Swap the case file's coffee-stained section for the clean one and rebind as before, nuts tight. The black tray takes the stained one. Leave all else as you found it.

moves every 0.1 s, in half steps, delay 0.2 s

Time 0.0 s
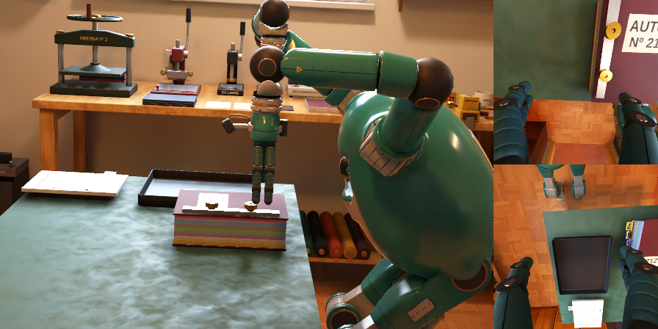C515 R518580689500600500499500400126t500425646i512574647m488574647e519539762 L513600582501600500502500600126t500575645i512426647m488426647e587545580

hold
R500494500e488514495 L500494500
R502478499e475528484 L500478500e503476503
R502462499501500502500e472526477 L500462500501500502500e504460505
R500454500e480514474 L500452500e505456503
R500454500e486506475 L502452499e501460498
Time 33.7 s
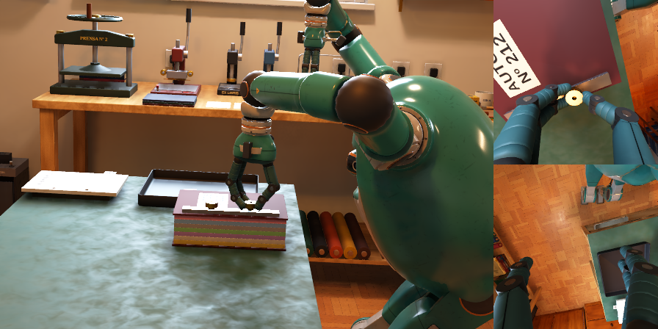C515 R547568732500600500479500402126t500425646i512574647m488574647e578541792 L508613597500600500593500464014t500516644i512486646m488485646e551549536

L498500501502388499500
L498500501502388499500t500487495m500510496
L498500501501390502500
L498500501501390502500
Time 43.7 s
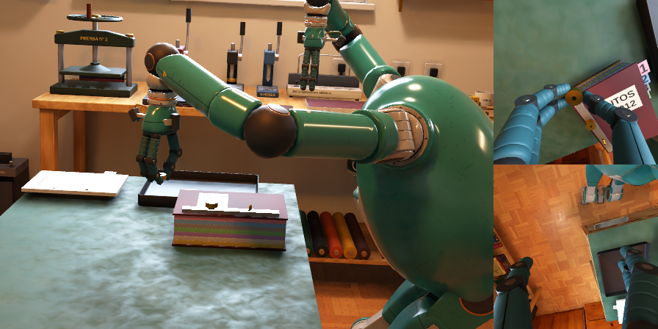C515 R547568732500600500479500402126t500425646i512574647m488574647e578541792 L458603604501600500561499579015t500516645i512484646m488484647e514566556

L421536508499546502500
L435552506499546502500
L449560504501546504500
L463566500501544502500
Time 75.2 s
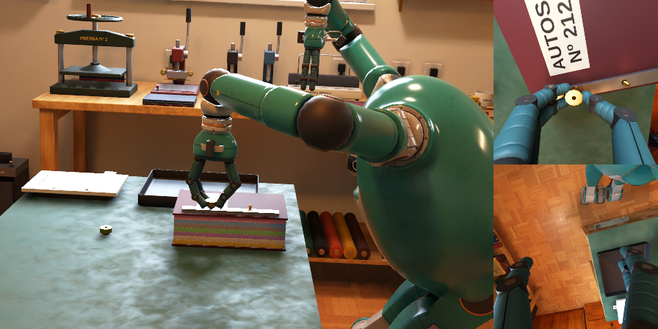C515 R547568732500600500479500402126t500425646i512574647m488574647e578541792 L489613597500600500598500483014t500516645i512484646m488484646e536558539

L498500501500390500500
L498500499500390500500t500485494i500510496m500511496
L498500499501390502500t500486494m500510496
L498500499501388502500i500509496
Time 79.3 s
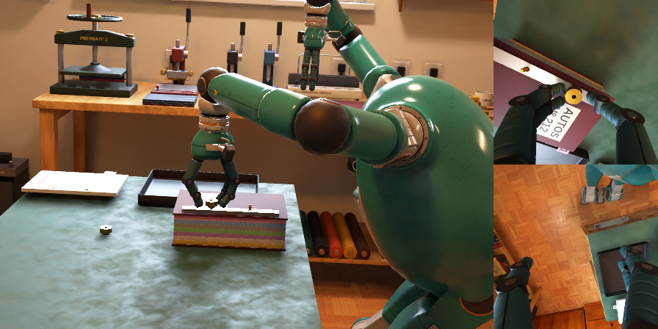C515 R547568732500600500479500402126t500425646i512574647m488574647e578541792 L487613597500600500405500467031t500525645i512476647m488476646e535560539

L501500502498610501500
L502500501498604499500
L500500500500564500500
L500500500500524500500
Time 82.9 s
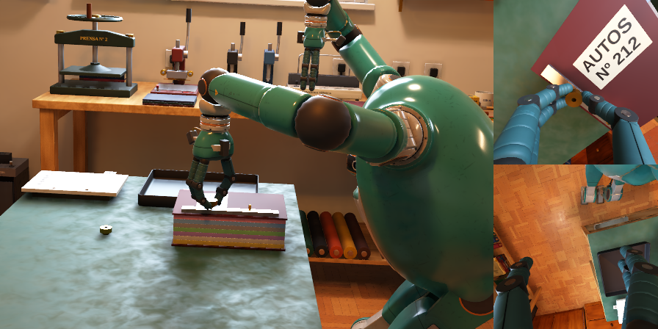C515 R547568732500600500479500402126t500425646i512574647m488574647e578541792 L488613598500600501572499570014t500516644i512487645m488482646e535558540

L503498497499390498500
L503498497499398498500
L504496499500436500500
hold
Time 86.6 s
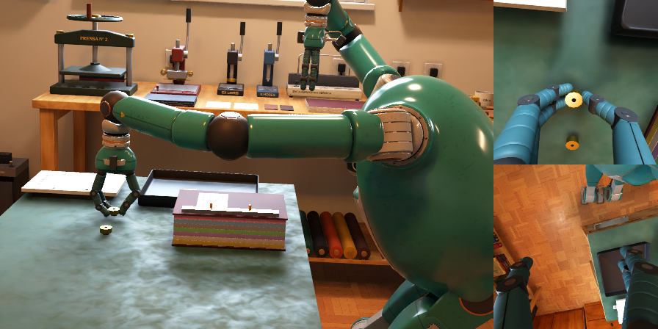C515 R547568732500600500479500402126t500425646i512574647m488574647e578541792 L432633634500600500600500500014t500516644i512487645m488482646e496578594

L500500500t500503500i500497500m500497500
Lt500503500i500496500m500496500
Lt500510501i500488501m500491500
Li500489501m500493500
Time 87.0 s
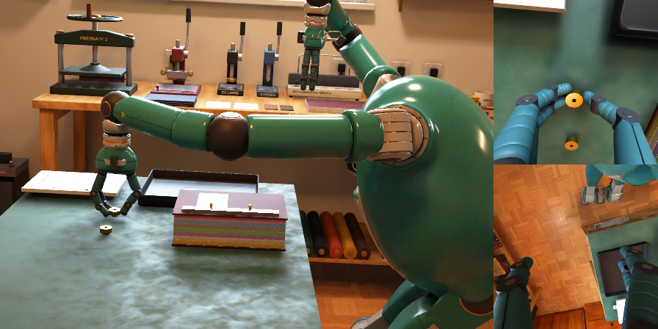C515 R547568732500600500479500402126t500425646i512574647m488574647e578541792 L433633634500600500600500500019t500519644i512485646m488480646e496578594

hold
Li500496500m500499500
Li500498500
Lt500501500
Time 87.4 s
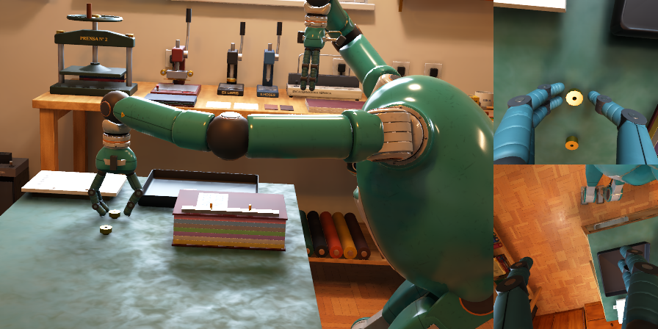C515 R547568732500600500479500402126t500425646i512574647m488574647e578541792 L432633634500600500600500500037t500528645i512474647m488472646e496578594

Li500499500
L500490500
L500482500
L500476500
L502478499
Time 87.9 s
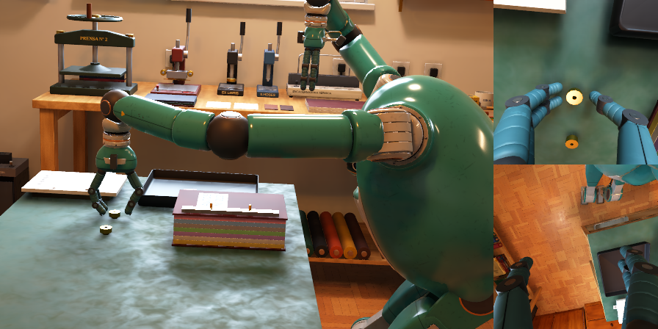C515 R547568732500600500479500402126t500425646i512574647m488574647e578541792 L432632634500600500600500500040t500529645i512472647m488472646e496577594

L502486499
L500496500
hold
hold
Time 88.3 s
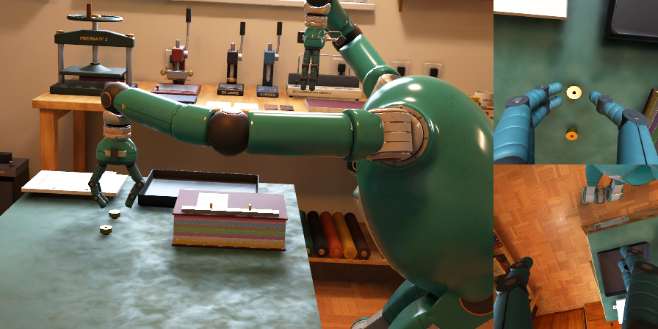C515 R547568732500600500479500402126t500425646i512574647m488574647e578541792 L433628634500600500600500500040t500529645i512472647m488472646e496576594

hold
Lt500507502i500493502m500493502
Lt500522505i500478504m500478504
Lt500535503i500466502m500468502
Lt500537498i500466499m500462498
Li500473496m500473496
Lt500514496
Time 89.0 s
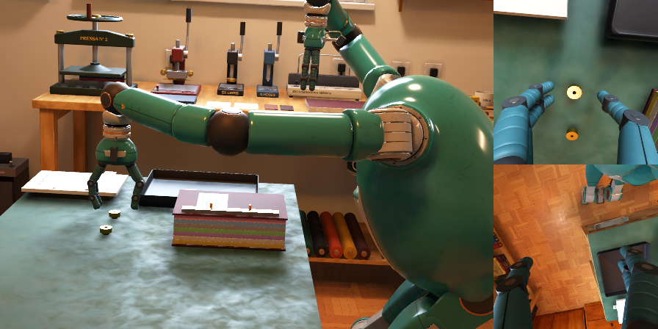C515 R547568732500600500479500402126t500425646i512574647m488574647e578541792 L433628634500600500600500500079t500549650i512453651m488453650e496576594

hold
hold
L500486500t500496500i500503500m500504500
L502470499500498500500t500488500i500512500m500512500e501478498
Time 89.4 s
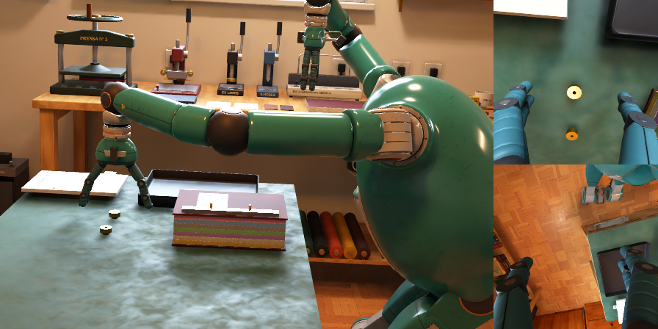C515 R547568732500600500479500402126t500425646i512574647m488574647e578541792 L433628634500600500600500500126t500574646i512427647m488427647e496576594

L505450496500490500500t500488500m500512500
L512436492500480500500t500490499i500510499m500511499
L525426486500468500500t500493499i500510499m500511499
L540424478500458500500t500495500i500511500m500511500
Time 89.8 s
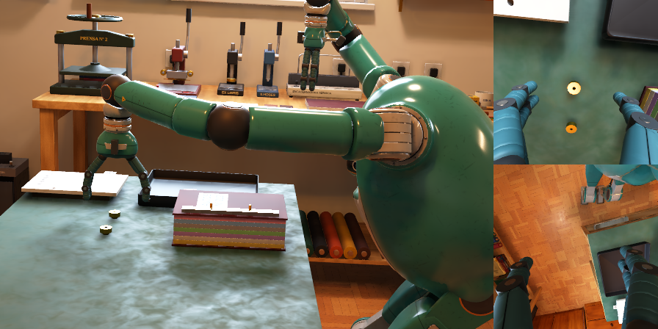C515 R547568732500600500479500402126t500425646i512574647m488574647e578541792 L433622634500600500600500503111t500565646i512437647m488437647e496572593

L555434467502454499500t500495500i500512500m500513500
L569450459502454499500t500494500i500512498m500513495
L582472453499454498500t500492500i500512494m500512492e539484410
L588486452499452498500t500491500i500513488m500514485
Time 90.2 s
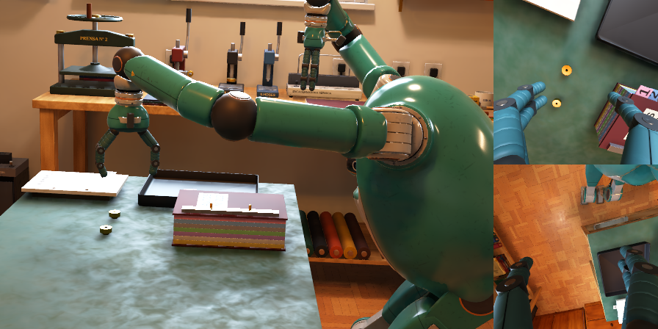C515 R547568732500600500479500402126t500425646i512574647m488574647e578541792 L441607629499600500595501531091t500557646i512449647m488450646e499566584

L589496449501452498500t500491498i500512486m500511488
L591500449501454498500t500491495i500511490m500510493
L591502449501454498500t500491491i500509495m500503498
L591502449501454498500t500490487i500503498m500504499
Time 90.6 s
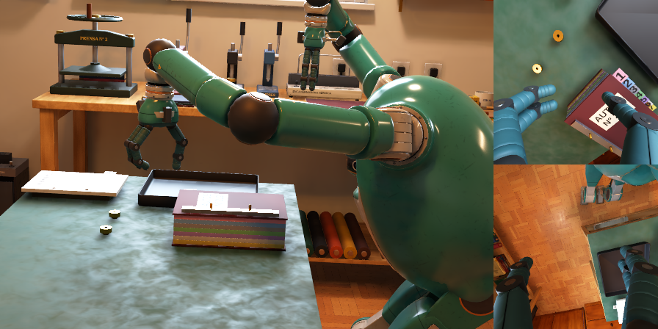C515 R547568732500600500479500402126t500425646i512574647m488574647e578541792 L459602619499600500579501562063t500547645i512466636m488469633e508563565

L591502449501452498500t500489488i500503499
L591502449499452498500t500491493i500502500
L589502449499454498500t500493497
L584506453501454498500t500500504i500504499m500505499
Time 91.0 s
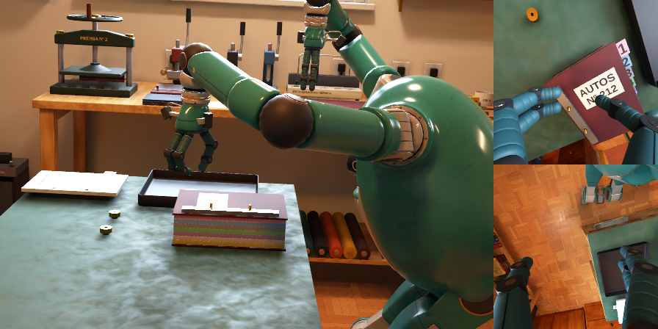C515 R547568732500600500479500402126t500425646i512574647m488574647e578541792 L479602608499600500553500585043t500534632i512473630m488473631e522560548

L561524466501454498500t500506503i500501500m500501500
L534542482501456498500t500497499
L514544492499464498500t500495497
L503532497500472500500i500499500
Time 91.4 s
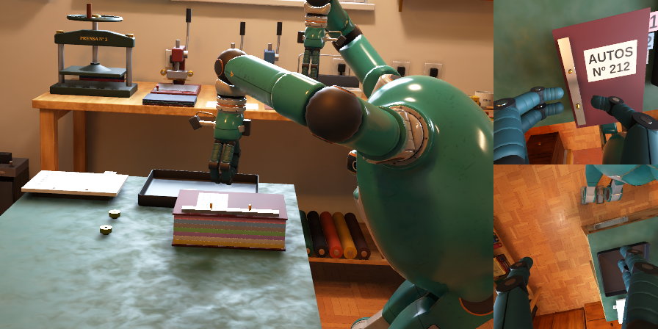C515 R548567732500600500479500402126t500425646i512574647m488574647e578541792 L496604598499600500521500598037t500531632i512476630m488477630e540554538

L500516500t500498499
L498504501500496500500
hold
hold
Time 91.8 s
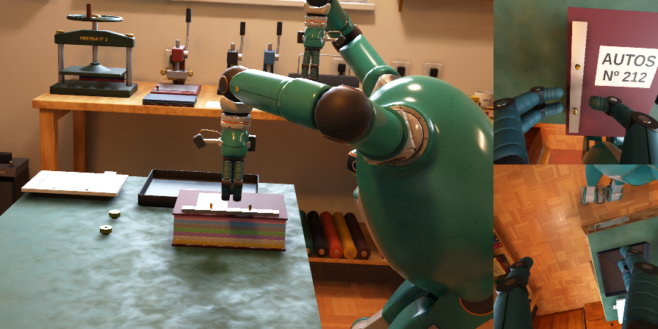C515 R547568732500600500479500402126t500425646i512574647m488574647e578541792 L498611597500600500500500600034t500526629i512475630m488476630e543554537

L500500500
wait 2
L500508500
L500516500
L501524502
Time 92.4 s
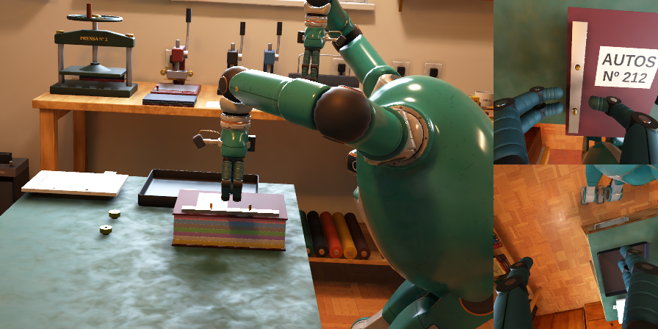C515 R547568732500600500479500402126t500425646i512574647m488574647e578541792 L498611597500600500500500600033t500526629i512475630m488476630e542554537

L499528502
L500526500
L500520500
L500510500
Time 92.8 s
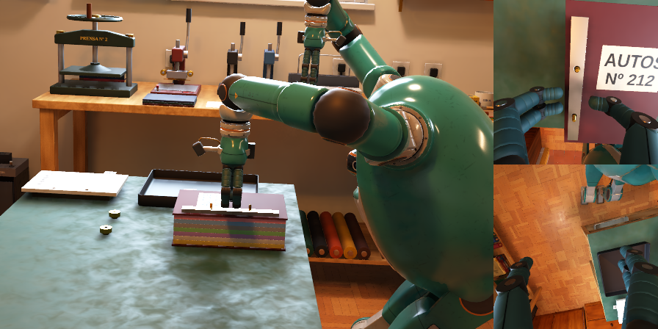C515 R547568732500600500479500402126t500425646i512574647m488574647e578541792 L498616597500600500500500600033t500526629i512475630m488476630e542555537

hold
hold
Lt500496500i500504500m500504500
L500502500t500495500i500505500
Lm500505500
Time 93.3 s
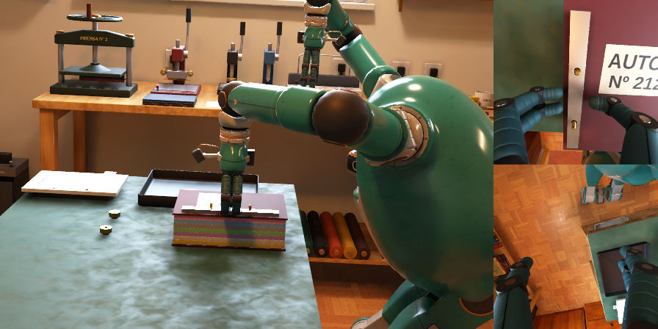C515 R547568732500600500479500402126t500425646i512574647m488574647e578541792 L498619597500600500500500600033t500526629i512475630m488476630e542555537

Lt500497500i500505500m500505500
Lt500498500i500505500m500505500
Lt500498500i500505500m500505500
Lt500497500i500505500m500505500
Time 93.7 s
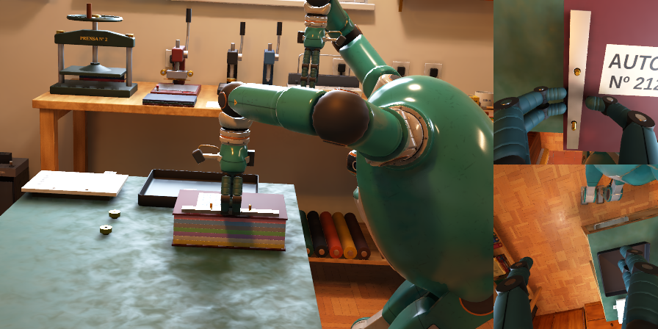C515 R547568732500600500479500402126t500425646i512574647m488574647e578541792 L498619597500600500500500600024t500521629i512480630m488481630e542555537

Lt500496500i500505500m500505500
Lt500496500i500499500m500499500
Lt500500499i500501500m500501500
Lt500498498i500503498m500503498
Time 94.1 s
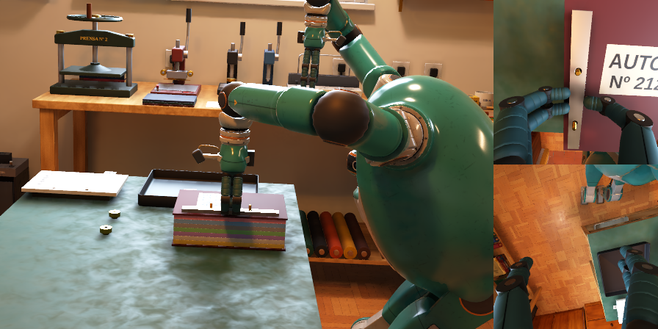C515 R547568732500600500479500402126t500425646i512574647m488574647e578541792 L498619597500600500500500600016t500518630i512485631m488485631e542555537

hold
Lt500498499i500504498m500504498
Lm500504499
Li500503499
hold
Lm500503499
L500500500
L499498498
L499494498
L499488498t500497499i500503499m500503499
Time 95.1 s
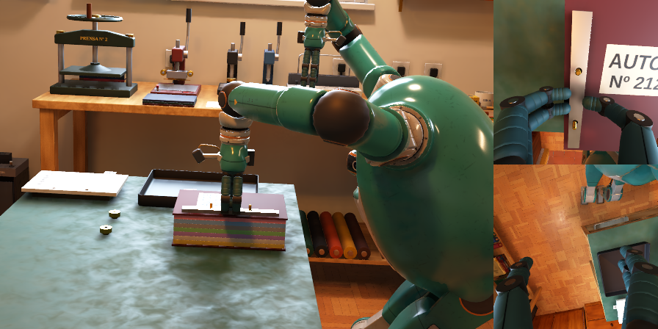C515 R547568732500600500479500402126t500425646i512574647m488574647e578541792 L498619597500600500500500600014t500517629i512486630m488486630e542555537

L500480500
L500474500t500495498i500504499m500504499
L500466500
L496462495t500494497i500505498m500505498
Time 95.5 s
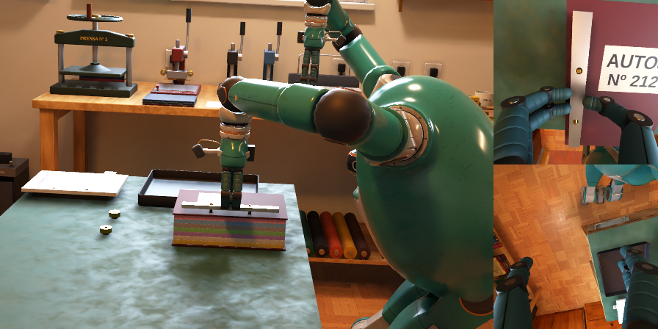C515 R547568732500600500479500402126t500425646i512574647m488574647e578541792 L498616597500600500500500600014t500518630i512487630m488487630e542555537

L484462473t500493496m500506497
L470468448t500492496i500506497
L456480425i500507497m500507497
L447494411
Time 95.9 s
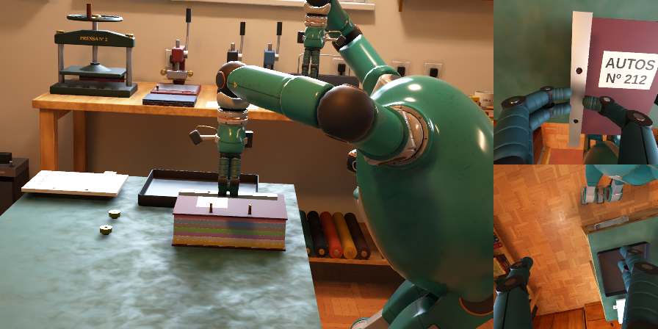C515 R547568732500600500479500402126t500425646i512574647m488574647e578541792 L495608593500600500500500600014t500518630i512487631m488487631e544553537

L444502406t500491495m500508496
L444504408500498500500
L448514413t500489494i500508496
L453528422
